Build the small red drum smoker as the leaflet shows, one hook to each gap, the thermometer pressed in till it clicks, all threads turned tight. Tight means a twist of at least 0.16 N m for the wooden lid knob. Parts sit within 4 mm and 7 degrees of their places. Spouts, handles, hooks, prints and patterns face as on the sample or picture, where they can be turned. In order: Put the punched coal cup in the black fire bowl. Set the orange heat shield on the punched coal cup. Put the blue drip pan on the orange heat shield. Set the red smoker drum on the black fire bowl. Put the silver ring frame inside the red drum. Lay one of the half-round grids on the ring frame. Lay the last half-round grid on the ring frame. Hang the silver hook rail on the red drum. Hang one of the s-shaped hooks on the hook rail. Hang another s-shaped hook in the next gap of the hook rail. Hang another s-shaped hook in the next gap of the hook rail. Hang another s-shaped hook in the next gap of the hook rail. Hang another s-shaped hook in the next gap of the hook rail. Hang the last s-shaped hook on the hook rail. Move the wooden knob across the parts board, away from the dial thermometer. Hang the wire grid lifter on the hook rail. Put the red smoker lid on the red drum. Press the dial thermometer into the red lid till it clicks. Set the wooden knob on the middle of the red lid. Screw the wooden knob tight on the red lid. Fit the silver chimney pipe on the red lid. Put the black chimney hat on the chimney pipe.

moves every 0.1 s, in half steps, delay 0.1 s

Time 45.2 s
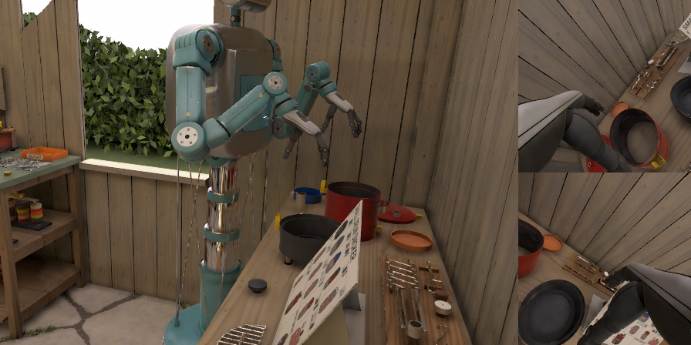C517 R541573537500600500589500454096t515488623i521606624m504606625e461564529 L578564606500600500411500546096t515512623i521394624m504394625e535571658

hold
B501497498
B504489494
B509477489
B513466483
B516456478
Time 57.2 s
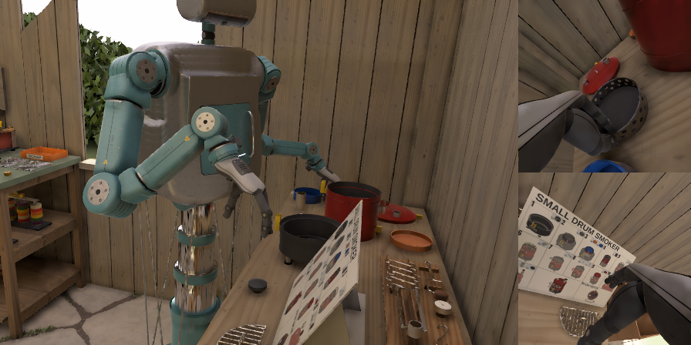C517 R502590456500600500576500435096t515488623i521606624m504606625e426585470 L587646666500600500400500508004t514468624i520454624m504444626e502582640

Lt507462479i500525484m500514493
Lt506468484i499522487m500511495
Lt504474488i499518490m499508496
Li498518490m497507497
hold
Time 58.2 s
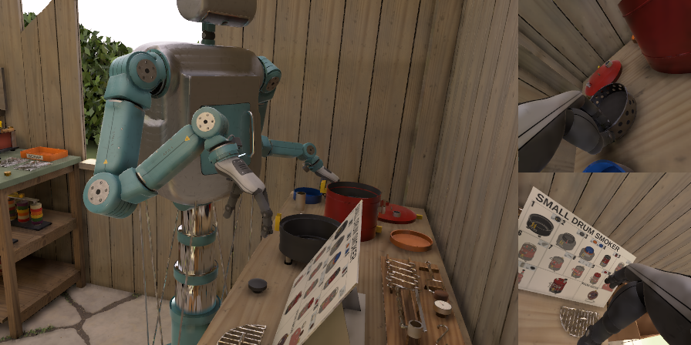C517 R502590456500600500576500435096t515488623i521606624m504606625e426585470 L587645666509600499401509508000t514463623i521454624m506448624e499583638

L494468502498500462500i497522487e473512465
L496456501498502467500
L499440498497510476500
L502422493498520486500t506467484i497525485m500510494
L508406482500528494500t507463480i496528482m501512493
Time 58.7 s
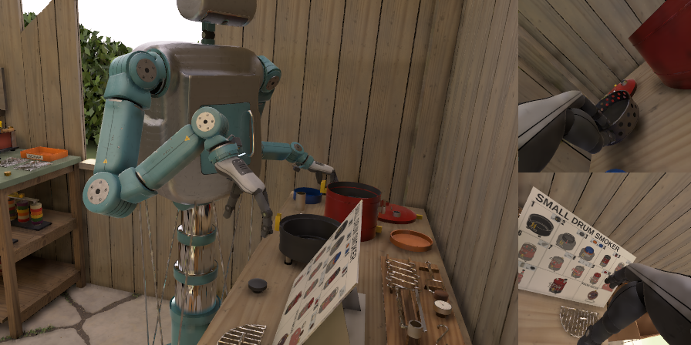C517 R502590456500600500576500435096t515488623i521606624m504606625e425585470 L587634666537593496408537511000t514464623i521454624m504449625e491584633

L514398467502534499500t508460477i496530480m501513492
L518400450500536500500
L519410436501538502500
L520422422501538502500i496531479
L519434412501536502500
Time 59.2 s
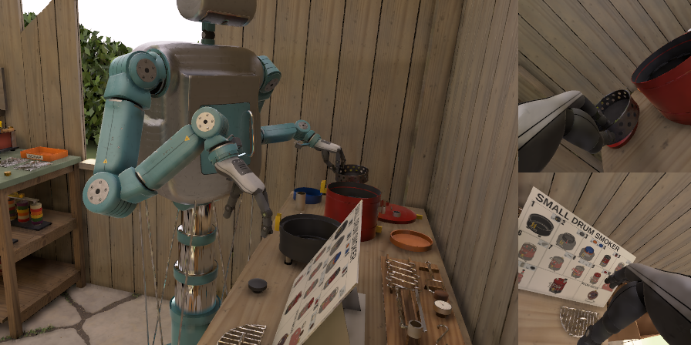C517 R502590456500600500576500435096t515488623i521606624m504606625e425585470 L591609655536592486416538538000t514463623i521453624m506449625e491577644

L515444405498536501500
L510454399498538501500
L502464392500538500500
L495474390501536502500
L489482390501536502500
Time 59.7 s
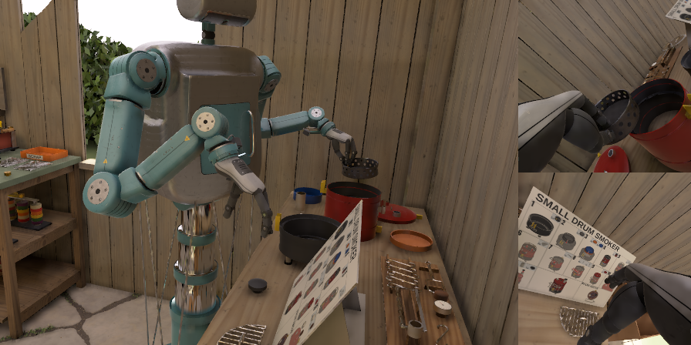C517 R502590456500600500576500435096t515488623i521606624m504606625e425585470 L594596629528593476433536564000t514463623i521453624m506449625e497574650

L481488389500538500500
L474494390500538500500
L468500393500536503500
L461506397500536503500
L453510400501538502500t509462478i496532478
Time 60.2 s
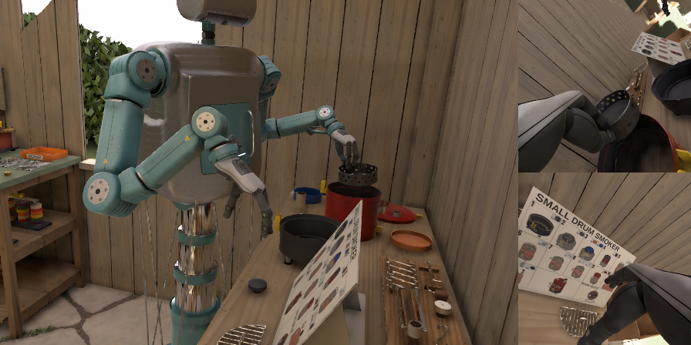C517 R502590456500600500576500435096t515488623i521606624m504606625e426585470 L588593600517594471457534584000t514463623i521453624m506449625e505574650

L447516403501538502500
L442520405498536501500
L436524410498536501500
L431526417501536502500
L428532423501538502500e514516480
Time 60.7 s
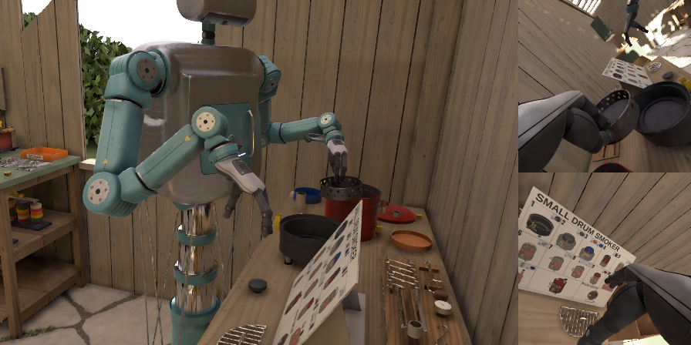C517 R502590456500600500576500435096t515488623i521606624m504606625e426585470 L573598574506595468487532594000t515463623i521453624m506449625e511576648

L428538433500536503500e510520475
L436548444501532502500
L453556461506524500500
L475564477511512501500
L491562487513504499500
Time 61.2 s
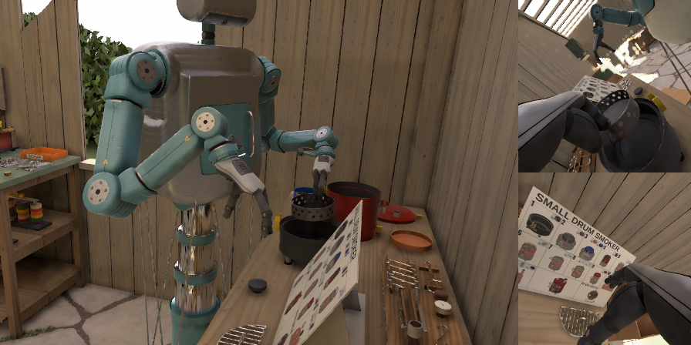C517 R502590456500600500576500435096t515488623i521606624m504606625e426585470 L556610558495596471515529595000t515463623i521453624m506449625e514581642

L498552491510500499500
L499534496507500499500
hold
L500502500t509462478i496533477m499513493
hold
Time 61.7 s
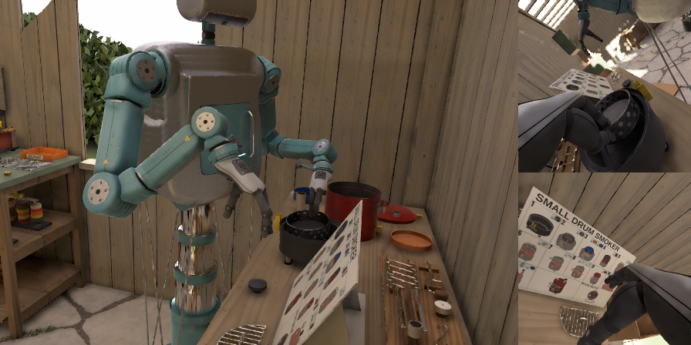C517 R502590456500600500576500435096t515488623i521606624m504606625e426585470 L554621556495598480517521596000t515463623i521453624m506449625e515582640

hold
Lm502510494
hold
hold
L506512498505500503500
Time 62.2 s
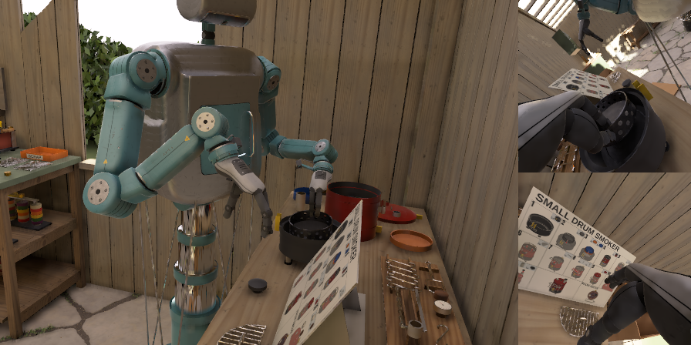C517 R502590456500600500576500435096t515488623i521606624m504606625e426585470 L554621556495598480516521596000t515463623i521453624m505450625e515582640

L510526496511502506500
L512530495514502507500t508462479i496534476m499511494
L510528496512502505500
L506524498508502503500
L502520499506502500500m503508496
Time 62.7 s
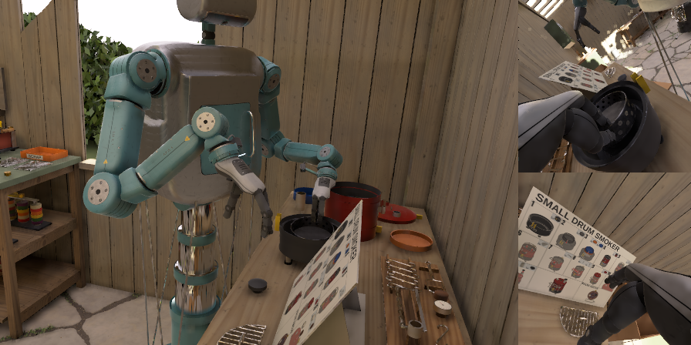C517 R502590456500600500576500435096t515488623i521606624m504606625e426585470 L556627556491599488517513598000t515463623i521453624m502450625e520584636

L500516500510502499500
L500514500514502498500
L500516500521502497500e516506481
L500518500529502496500i496535475m501509494e520508475
L500520500530504495500
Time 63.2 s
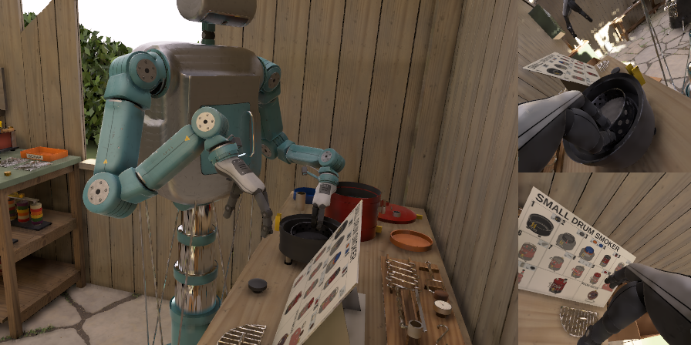C517 R502590456500600500576500435096t515488623i521606624m504606625e426585470 L557632556492600501519501598000t515463623i521453624m504450625e523585633

L502518499527504495500
L502514499521504497500t508462479i496531478m502506497
L502510499514502498500t507467484i497527482m502503499
L501506502509500498500t507465483
Lt506467485i497526483m501502499
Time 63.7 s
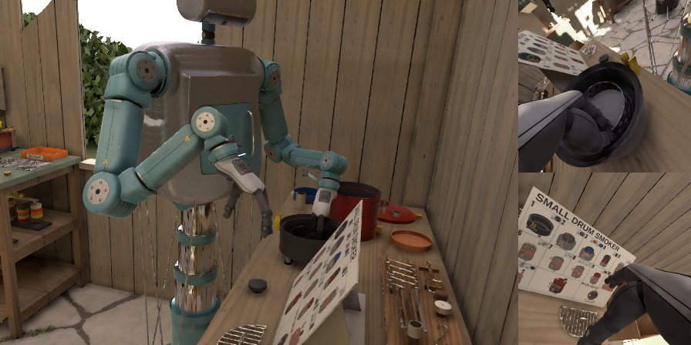C517 R502590456500600500576500435096t515488623i521606624m504606625e426585470 L557636557495597522521479596000t516466624i521455624m503451624e529586628

Lt506464482i496529481m501504498
Lt507460478i496531478m501506497
Lt507458476i496532476
L500500500m500506497
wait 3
Lt505473489i497521488m500503499
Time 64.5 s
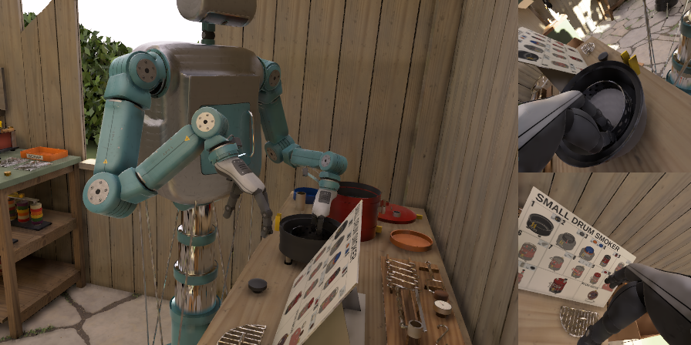C517 R502590456500600500576500435096t515488623i521606624m504606625e426585470 L557636557496597524521478595000t515466624i521456623m504451624e529586627

Lt501495499i500504499m500501500
Lt500501500i500499500m500499500
Lt500501500i500499500m500498500
Lt500501500i500498500m500497500
Lt500502500i500498500m500497500
Lt500502500
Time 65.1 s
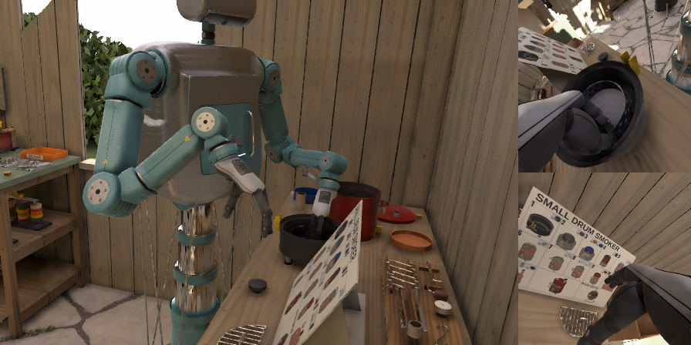C517 R502590456500600500576500435096t515488623i521606624m504606625e426585470 L557636557496597524521478595002t515468625i521453624m504449624e529586627

Lt500502499i499498500
L500500500503500500500t500505499i500493500m500494500
L499500498509502498500i500489501m500493501
L499500496514502498500m500493501
L498500494516502497500t500505501i500493501
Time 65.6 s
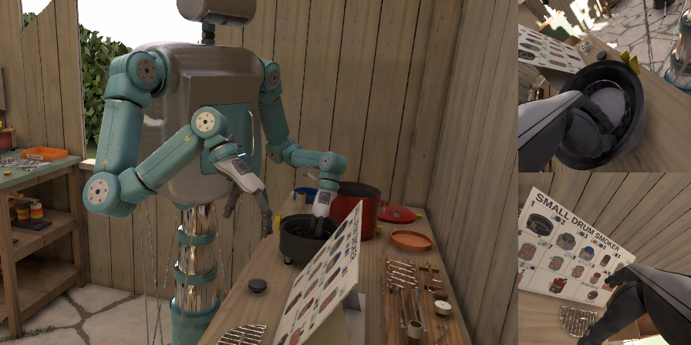C517 R502590456500600500576500435096t515488623i521606624m504606625e426585470 L557636557497596528522473594012t515470623i521444624m504442625e530586626

L499498496513500497500
L500498497t500499501
Lt500496500
Lt500494500
hold
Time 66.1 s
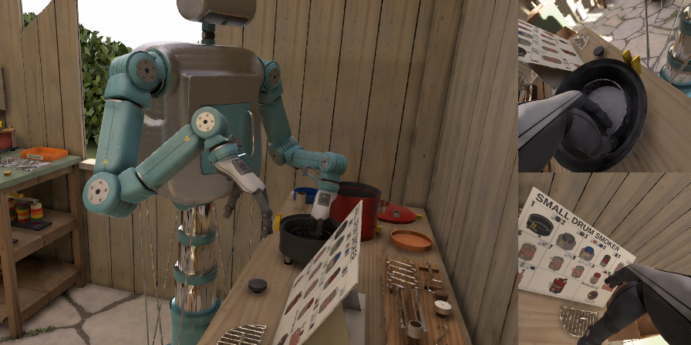C517 R502590456500600500576500435096t515488623i521606624m504606625e426585470 L557636556498594535521466592017t515471624i521440625m504439625e532587623

hold
L500482500t500498500
L500458500t500501500i500497500m500497500
L500440500t500503500i500496500m500496500
L501434502500498500500
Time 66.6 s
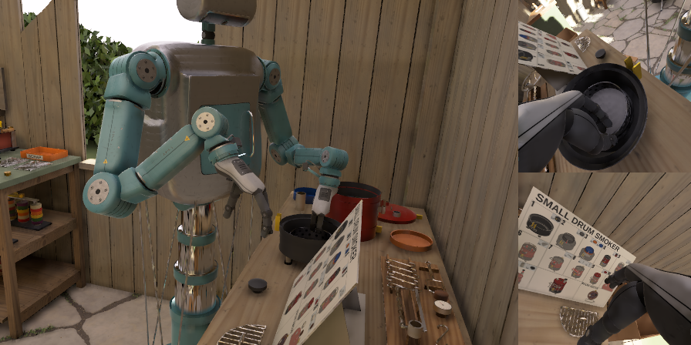C517 R502590456500600500576500435096t515488623i521606624m504606625e426585470 L557630556498594535521466592015t515468624i521438625m504438625e533586623

L508444501499490498500
L518462503500480497500
L528478505499470496500
L538486507498464494500e493504498
L543492507499462493500e490504498
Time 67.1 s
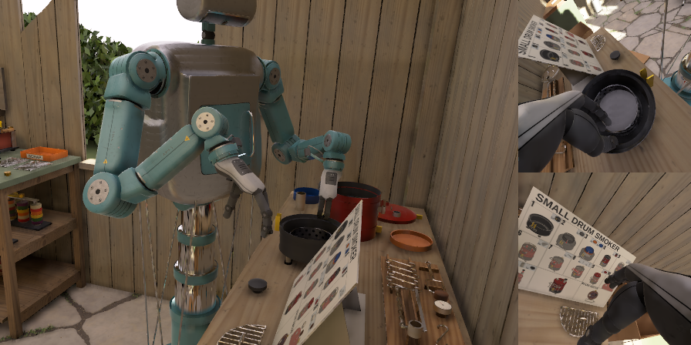C517 R502590456500600500576500435096t515488623i521606624m504606625e426585470 L561619557495594533505467594020t515471624i521436625m504436625e535585623

L546494508499462493500e493504495
L546498508499462493500
L545500509496464493500
L545502509498464491500
L546502508498462491500
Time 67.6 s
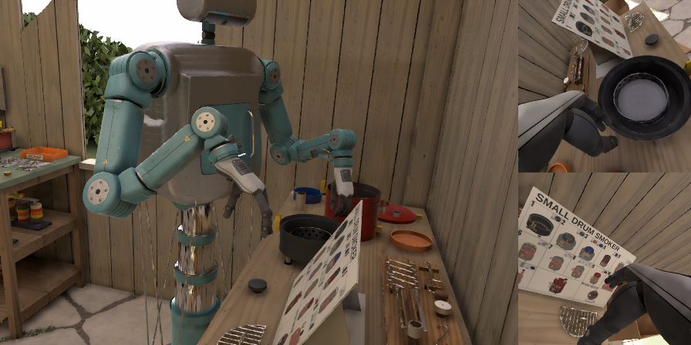C517 R502590456500600500576500435096t515488623i521606624m504606625e426585470 L573618559490595529470470591020t515471624i521436625m504436625e534586622

L546504508499462493500
L546504508498462494500
L545504509496462493500
L545506509498462491500
L545506509499464493500
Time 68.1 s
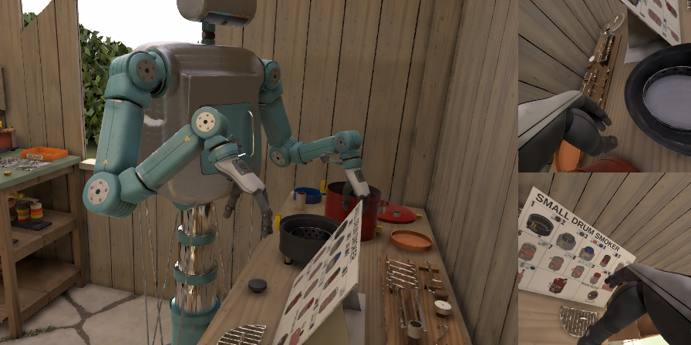C517 R502590456500600500576500435096t515488623i521606624m504606625e426585470 L585619561487597522439474575020t515471624i521436625m504436625e533588620

L545506509499464493500
L543508507498462491500
L543508507498462491500
L545508509498462491500
L545508509498462491500
